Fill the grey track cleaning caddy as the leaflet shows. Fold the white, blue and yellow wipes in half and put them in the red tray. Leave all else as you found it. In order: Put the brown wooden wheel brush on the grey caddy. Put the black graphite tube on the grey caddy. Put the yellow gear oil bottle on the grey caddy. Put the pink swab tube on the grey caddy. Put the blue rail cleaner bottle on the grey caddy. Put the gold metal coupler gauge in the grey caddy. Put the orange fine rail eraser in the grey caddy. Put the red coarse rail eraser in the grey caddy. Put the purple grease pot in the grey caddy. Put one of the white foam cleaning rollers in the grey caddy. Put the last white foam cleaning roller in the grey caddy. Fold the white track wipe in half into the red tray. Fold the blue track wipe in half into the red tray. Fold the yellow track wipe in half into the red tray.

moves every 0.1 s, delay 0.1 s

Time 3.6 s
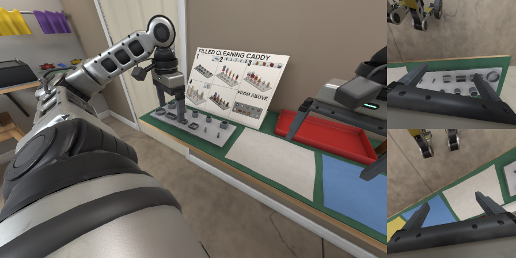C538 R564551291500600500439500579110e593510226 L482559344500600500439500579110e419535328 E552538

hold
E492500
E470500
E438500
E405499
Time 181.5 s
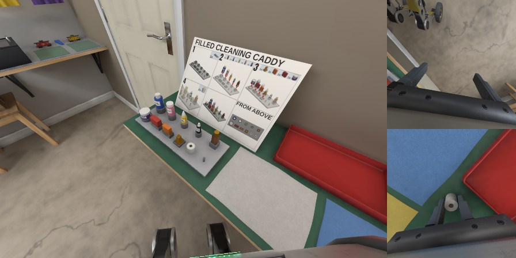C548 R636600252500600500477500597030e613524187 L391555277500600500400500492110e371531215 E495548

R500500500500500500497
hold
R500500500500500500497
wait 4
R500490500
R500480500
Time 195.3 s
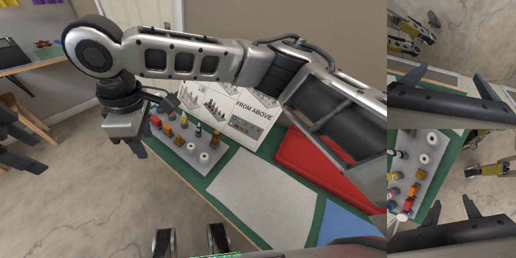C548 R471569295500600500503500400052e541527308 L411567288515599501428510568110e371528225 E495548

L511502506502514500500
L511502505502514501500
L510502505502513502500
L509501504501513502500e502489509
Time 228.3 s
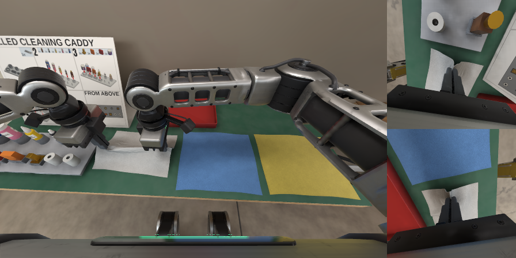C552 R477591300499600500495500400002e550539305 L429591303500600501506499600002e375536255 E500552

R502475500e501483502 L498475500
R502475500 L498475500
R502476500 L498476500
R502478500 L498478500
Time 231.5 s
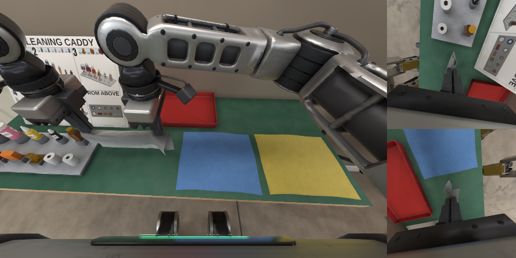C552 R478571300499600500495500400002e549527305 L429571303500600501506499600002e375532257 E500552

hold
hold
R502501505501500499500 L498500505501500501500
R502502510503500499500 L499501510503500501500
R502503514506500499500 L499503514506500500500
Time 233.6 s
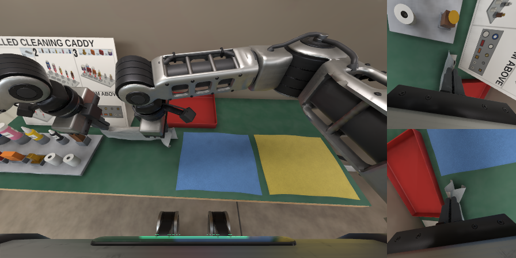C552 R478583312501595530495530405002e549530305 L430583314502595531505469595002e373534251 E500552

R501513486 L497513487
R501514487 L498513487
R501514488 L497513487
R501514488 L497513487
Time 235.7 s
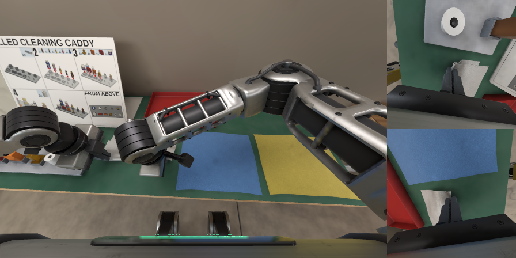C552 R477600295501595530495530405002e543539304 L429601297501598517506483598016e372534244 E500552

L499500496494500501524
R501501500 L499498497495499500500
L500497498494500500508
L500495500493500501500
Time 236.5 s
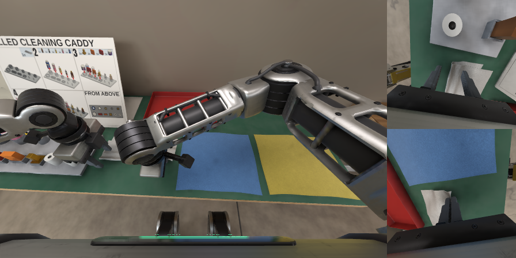C552 R477600295501595530495530405002e544539304 L428598296500600502506498600048e373536249 E500552

hold
hold
L500502499501500500491
L500505498
L500506498501500500496
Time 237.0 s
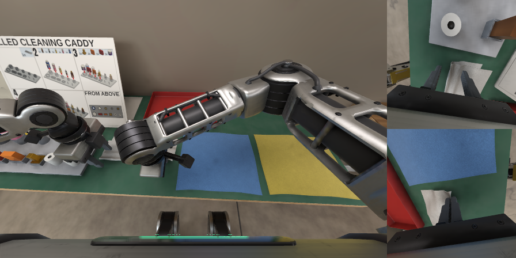C552 R477600295501595530495530405002e544539304 L428599296500600503506497600039e373536249 E500552

L500505499
L500504500
L500504500
L500504500
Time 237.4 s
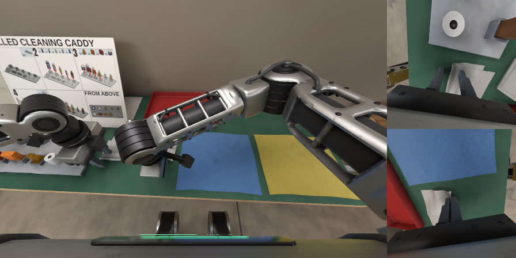C552 R477600295501595530495530405002e544539304 L428601295500600504506496600035e373536248 E500552

L500504500
hold
hold
L500502499500500500495
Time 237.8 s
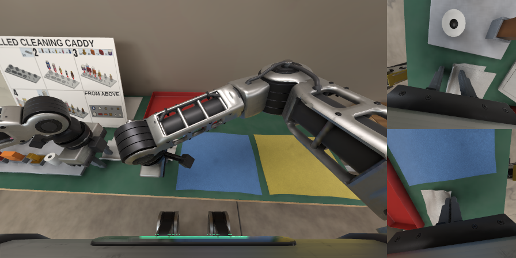C552 R477600295501595530495530405002e544539304 L428602296500600504506496600035e373537248 E500552

L500501497499500500491
L500501496499500500491
L500501496499500500494
L499501496
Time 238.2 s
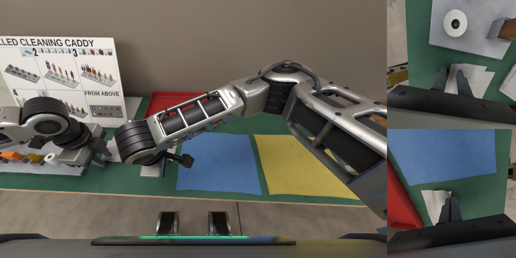C552 R477600295501595530495530405002e544539304 L428602295500600504506496600021e373537248 E500552

L499502496498500500493
L500502496
L500502496498500500495
L500502495
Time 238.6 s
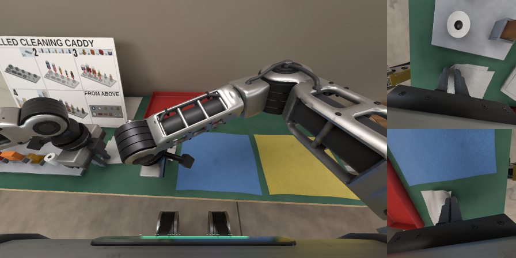C552 R477600295501595530495530405002e544539304 L428602294500600503506497600010e373536248 E500552

L499502495499500500496
L499502494498500500500
L499502494498500500497
hold
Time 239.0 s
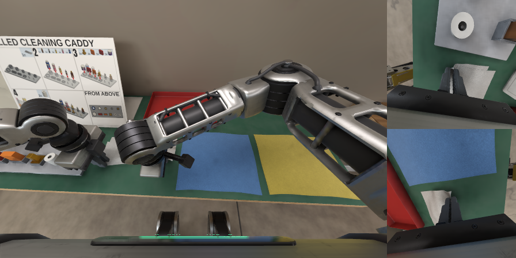C552 R477600295501595530495530405002e543539304 L428602292500600502506498600006e373536247 E500552

hold
hold
L499502497498499500497
hold
L500502498499500500500
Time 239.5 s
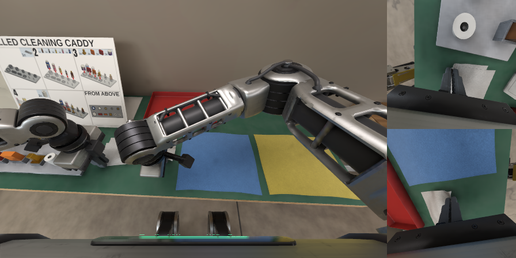C552 R477600295501595530495530405002e543539304 L428602292500600501506499600005e372536247 E500552

hold
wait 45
R500501498 L499502495499500500510
R499501497 L499502492499500500509
R499501496 L499503490
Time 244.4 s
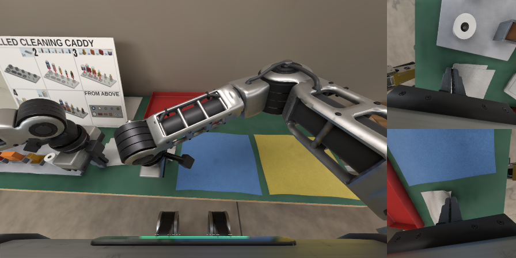C552 R477600294501595530495530405002e543539304 L428602291500600501506499600015e372536246 E500552

R499501496 L500502491
R500501497 L499501491
R500501497 L499501491
R499501497 L499502491
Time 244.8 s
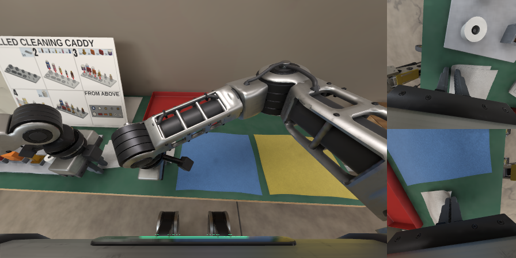C552 R477600293501595530495530405002e543539304 L428602288500600501506499600014e372535244 E500552

R499501497 L500502491
R499501497501501500500 L500501491
R499500497 L499501492
hold
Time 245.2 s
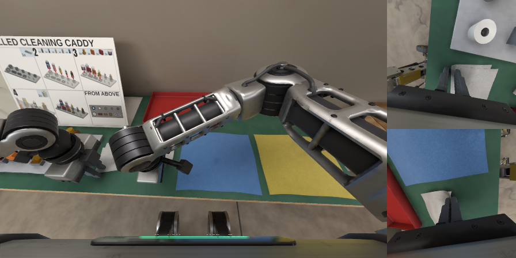C552 R477600291502595531495531405002e542540303 L428602285500600501506499600014e371533242 E500552

R500500499
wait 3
L500502498499500500495
L500502497
L500502495499500500493
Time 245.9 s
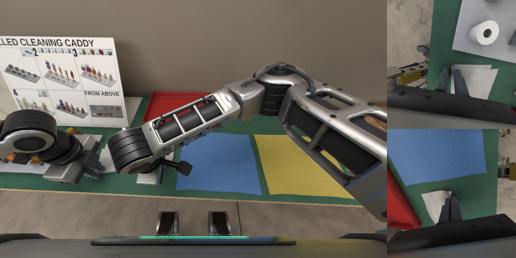C552 R477600291501595531495531405002e541540303 L428602284500600501506499600015e371533241 E500552

L499502494499499500496
L499502495
L499502497499500500497
hold
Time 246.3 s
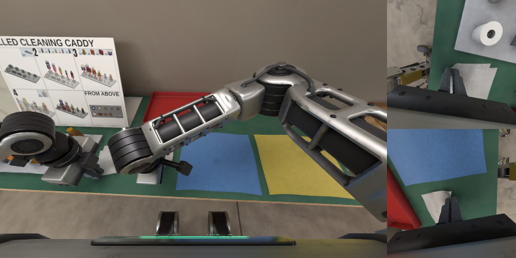C552 R476600291501595531495531405002e541540303 L428602283500600501506499600007e371532240 E500552

hold
R500497501 L500498502
R500494501499500500500 L500494507499500500497
R501491502 L500489512
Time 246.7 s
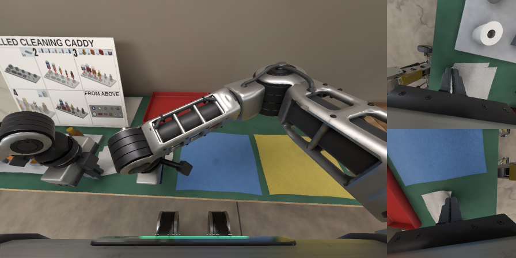C552 R476599291501595531495531405002e541539303 L428601283500600500506500600002e371533241 E500552

R502488504499500500500 L500485515500499500497
R503484505498500500500 L502482518501500500500
R504481506498500500500 L503479521502500500500
R507477508498500499500 L507476523502500500500
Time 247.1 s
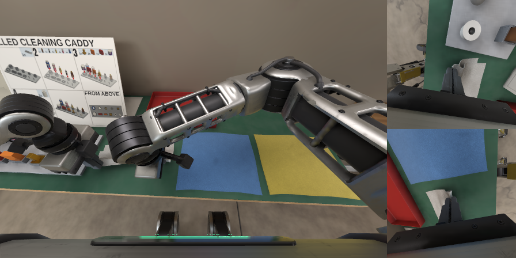C552 R477595293501596529495529404002e543537304 L428595289500600501506499600001e372533244 E500552

R510474510498500499500 L510473523503500500500e506499524
R514474514499500500500 L514473522504500500500e507500525
R518474516 L517473521505500500500e509500527
R520473517501500500500 L520474519505500500500
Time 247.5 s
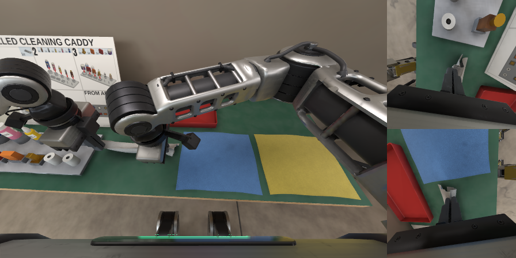C552 R481584297501597526495526404002e549532305 L433584299500600505506495600001e374534253 E500552

R522474518502500500500 L521474519506500500500
R523476519e525483499 L522475520506500500500
R523478521502500499500 L523478521506500500500
R524481524503500499500 L524482525508500500500
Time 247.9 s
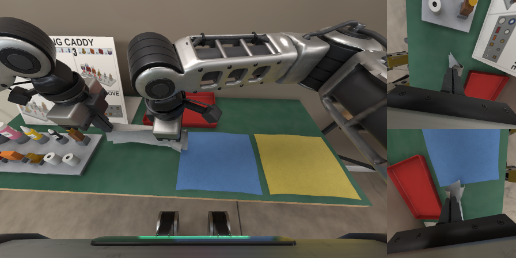C552 R490573305501596528495528404002e560525306 L442573307501599513506487599001e379533266 E500552

R524486528505500499500 L524486528510500499500
R524491531507500500500 L524491531512500499500
R523494532507500500500 L523494532512500499500
R523496533507500499500 L522497534512500500500
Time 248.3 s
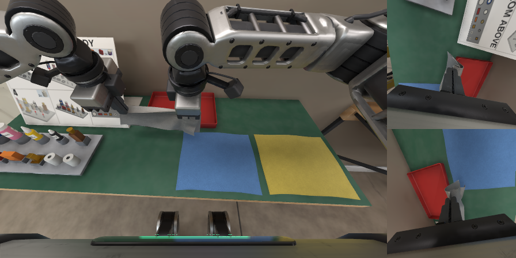C552 R501566316501594534495534406002e571522304 L452566319502596527506473596001e387533278 E500552

R521498535507501499500 L520497535512500500500
R518499537507500500500 L517499536511500499500
R514500538506500500500 L514500537510500499500
R510501538506500499500 L510501538508500500500
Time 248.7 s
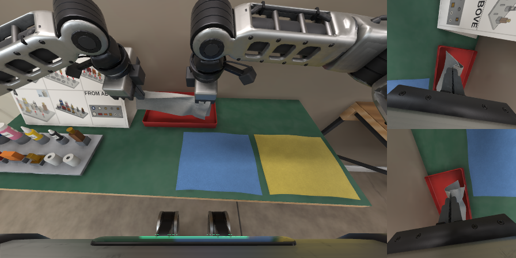C552 R509565331502590543495543410002e580522302 L461565334502591542506458590001e394534286 E500552

R506501538505500499500 L506502538506500500500
R504501538505500500500 L503502538504500500500
R502502537504500500500e494500502 L502502537504500500500
R502503533504500500500e494499502 L501502534504500499500
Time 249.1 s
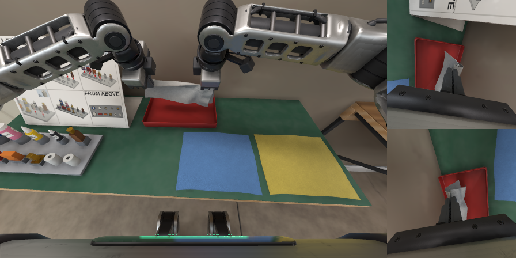C552 R513566350503586550496550414002e580523302 L465566352502586550505450586001e402536292 E500552

R501501530504500500500 L500502530504500499500
R501501525503500500500 L500502525503500500500
R501501521503500500500 L501502521502500500500
R501501516 L501501517502500500500
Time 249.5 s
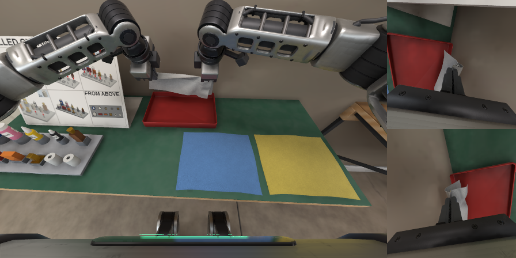C552 R513567361503584554496554416002e578524302 L465567363503584554505446584001e405536294 E500552

R500501512 L500500513502500500500
R500500506501500500500
hold
L500500500
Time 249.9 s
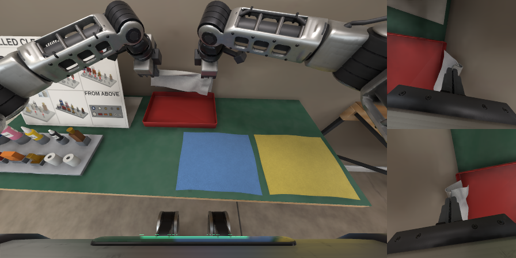C552 R514567366503583555496555417002e576524303 L465567368503583556505444583001e407536295 E500552

R500500500
hold
hold
hold
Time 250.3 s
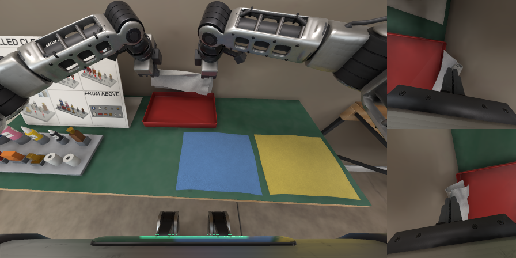C552 R514567366503583556496556417002e577524303 L465567368503583556505444583001e407537295 E500552

hold
hold
hold
hold
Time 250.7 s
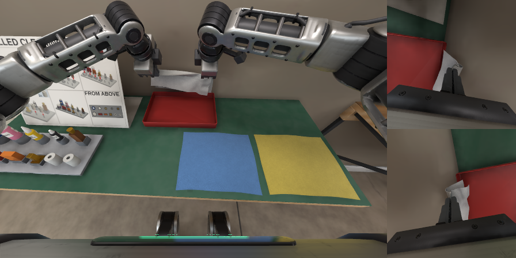C552 R514567366503583556496556417002e577524303 L465567368503583556505444583001e407537295 E500552

hold
hold
hold
hold
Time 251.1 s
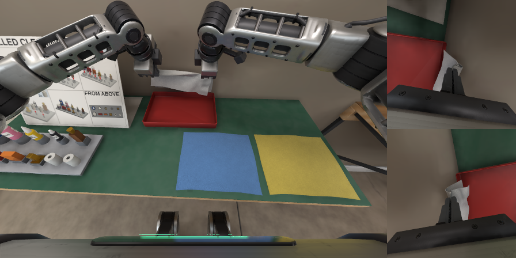C552 R514567366503583556496556417002e577524303 L465567368503583556505444583001e407537295 E500552

hold
hold
hold
R500505502 L500505501
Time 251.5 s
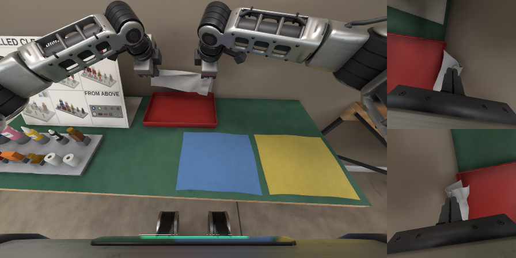C552 R514567366503583556496556417002e577524303 L465567368503583556505444583001e407537295 E500552

R500510503 L500510503
R500514504 L500514505
R501516505 L500516505
R501519504 L500519503
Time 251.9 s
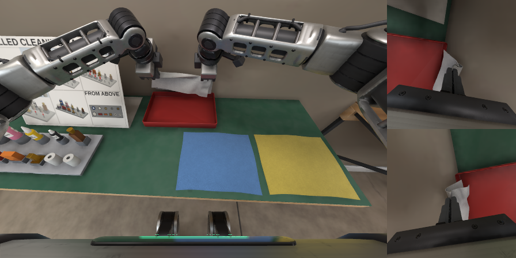C552 R514571367503583556496556417002e576526303 L465570370503583556505444583001e408538295 E500552

R500521501 L500520501
R500521497 L499521497
R500519493 L499520493
R500517488 L499517488
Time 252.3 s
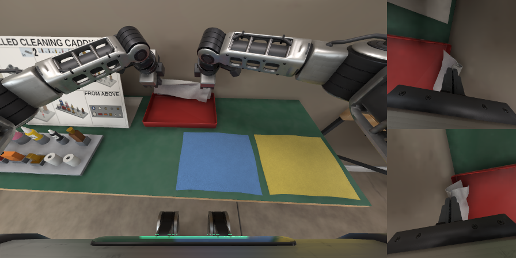C552 R514579368503583556496556417002e576531303 L465579370503583556505444583001e408542294 E500552

R499515485 L499515485e492504494
R499514483 L499514484
R499512483e503503499 L499512483
R500511483e503502499 L499511483
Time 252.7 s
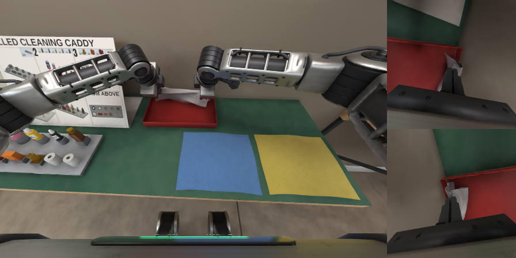C552 R513586362503583556496556417002e578534302 L465586364503583556505444583001e404545292 E500552

R500509484e503502499 L499510485
R499508487 L499508487
R499506490 L499506489
R500504494
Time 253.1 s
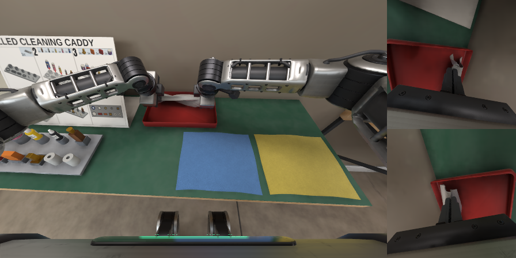C552 R513590355503583556496556417002e579535302 L465590358503583556505444583001e401547289 E500552

L500501498
L500500500
hold
hold
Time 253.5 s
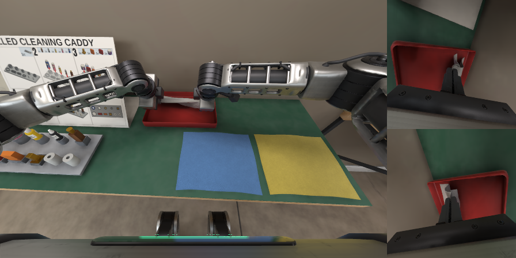C552 R513591354503583556496556417002e580535302 L465590356503583556505444583001e401547288 E500552

hold
R500502494 L499502495
R499504488 L499505489
R499507485499500500500 L499507485499500500500
R500508484 L499508483
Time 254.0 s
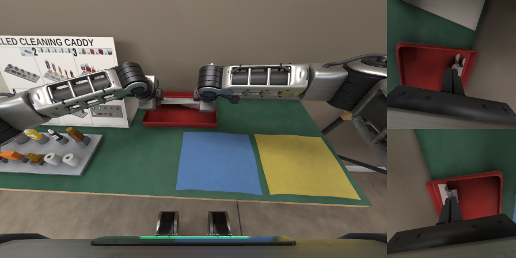C552 R513592351503583556496556417002e580536301 L464591354503583556505444583001e400548287 E500552

R500509483498500500500 L499509483499500501500
R499509484 L498509484498500501500
R499509486498501500500 L499509486
R499509488498500500500 L499510488498500500500
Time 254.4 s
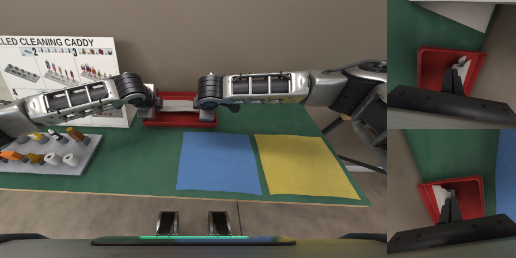C552 R512595344502584554496554416002e581538301 L464595347503584554505446584001e398549285 E500552

R499509491498500500500 L499509491
R500508493498500500500 L500507494498499500500
L500504497
hold
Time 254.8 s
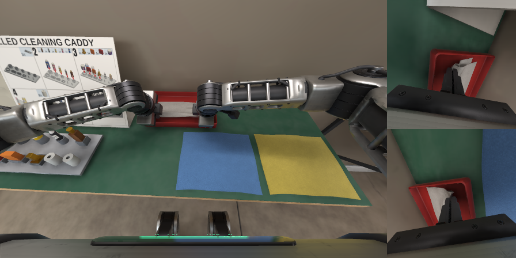C552 R512598340503585552495552415002e581540300 L464599343503585552505448585001e397551283 E500552

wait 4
L499500501
hold
hold
hold
R500502500500500500510 L500499500500500500511
R500501500 L500498500
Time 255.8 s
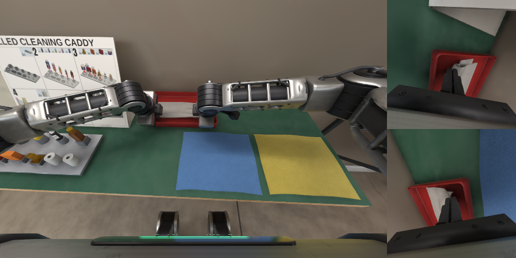C552 R512599340502586551495551414002e581540300 L464599343503586551505448586001e397551283 E500552

R500499500 L500498500
R500496499 L500497499
R500495497 L500496497
R500493496 L500493495
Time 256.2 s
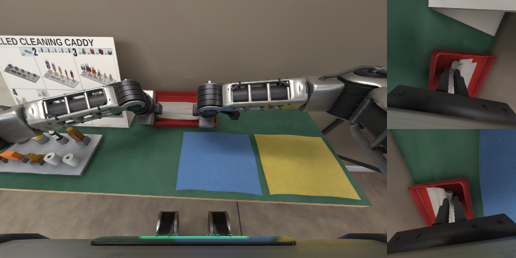C552 R512598339502586551495551414012e581540300 L464598342503586551505448586012e397550283 E500552

R500489493499500500500 L500489492499500500500
R499485489498500500500 L500485489498501500500
R499481486497500500500 L499481486497500500500
R499478485496500500500 L499479485496500500500
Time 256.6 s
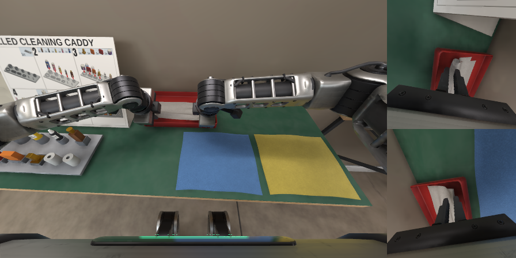C552 R512594336502586550495550414012e582538300 L463593339503586550505450586012e395548283 E500552

R500479486495500500500 L499479486495500501500
R500482489495500500500e501487501 L500482488495500501500e498487503
R500489494 L500489493
hold
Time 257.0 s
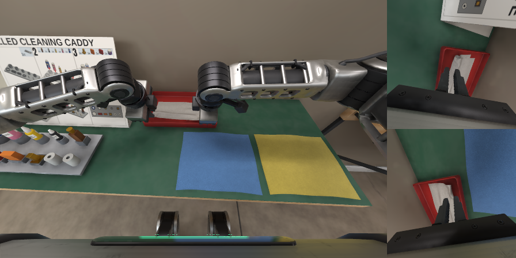C552 R512585330502590545495545411012e583533301 L463585333502589545505455589012e394544284 E500552

hold
hold
R506499492497500500518 L499502507496500504495
R513498484494500500500 L497504515492499508500
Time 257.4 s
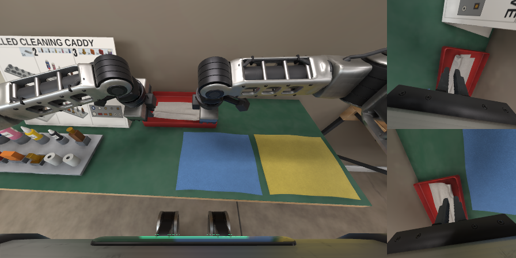C552 R512584330502590544495544410012e583533301 L463584333501590544506456590012e394543284 E500552

R519497479492500501500 L496504520490498510497
R522496474491500501500 L495503520489498511500
R525496470489500500500 L494503519489498511500
R527496469488500500500 L495503518489498511500
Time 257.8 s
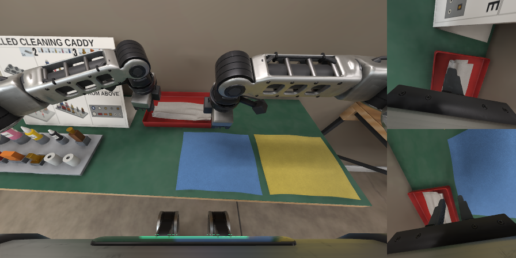C552 R520583319501595532495532405030e590532297 L461586341487595529509472596000e403541291 E500552

R528499469488500500500 L495504518489498511500
R529503469488500500500 L495506517489498511500
R529506471489500501500 L494512519491498509500
R528508473490500501500 L494518520492497508500
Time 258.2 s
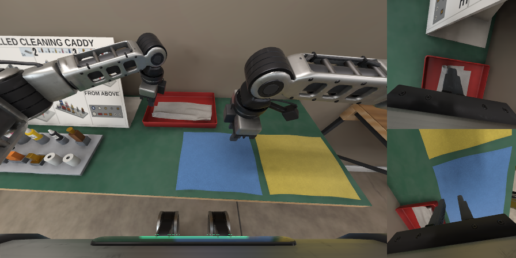C552 R534583305500599514495514401030e605533287 L458589350469595511509491599000e418539300 E500552

R525509477491500500500 L494520516493497507500
R521508481492500500500 L496519511495498505500
R516506485493500500500 L497516506
R511504490495500500500 L498512502
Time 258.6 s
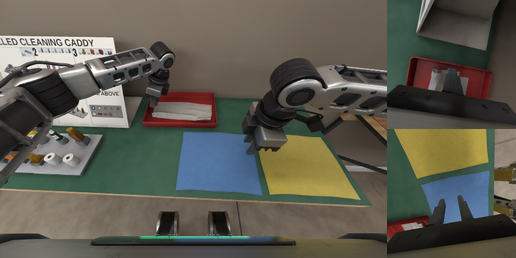C552 R543586297500600503495503400030e612534280 L457596355462593502506500600000e426541302 E500552

R505502494 L499506501
R502500498 L500502500500500500500
hold
hold
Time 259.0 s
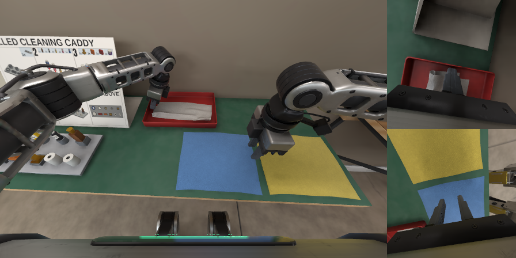C552 R545587295500600500495500400030e615534277 L456599355462593502506500600000e427542302 E500552

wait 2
L500502500
L500505500
L500506500
L500505500
